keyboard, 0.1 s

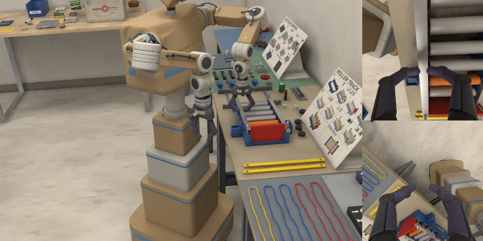R 45 810 1259, 0 100 0, -75 0 66, 27, tips 0 -22 146, 0 21 147. L 236 907 1618, -1 100 3, 100 0 6, 11, tips 0 16 130, 0 -12 130. Base. Camera 995, -3 50 86, 100 5 0

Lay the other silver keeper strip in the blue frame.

L> f6 x11
